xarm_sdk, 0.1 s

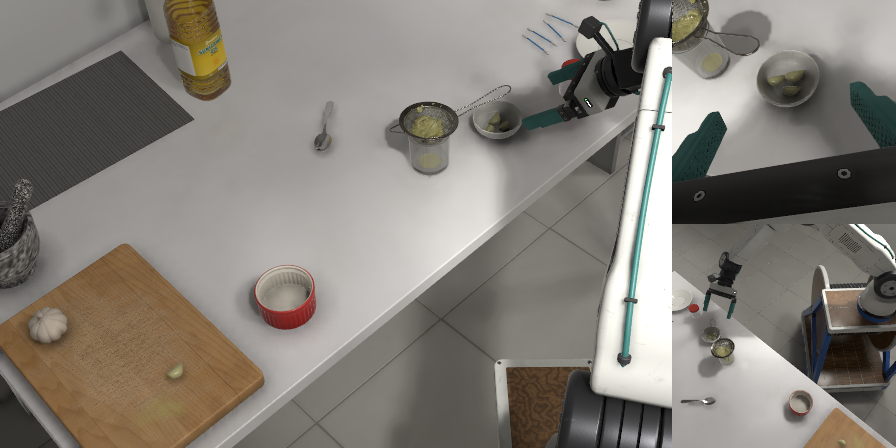R 236 -750 96, 72 -33 -61, -42 -91 0, 110. Camera 416 457 1151, 10 -66 -74, -99 -5 -9
arm.set_servo_cartesian([236.4, -750.2, 96.4, -179.8, -52.2, -24.9])
arm.set_gripper_position(850)

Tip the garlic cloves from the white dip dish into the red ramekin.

arm.set_servo_cartesian([236.1, -751.7, 96.2, -180.0, -52.2, -24.8])
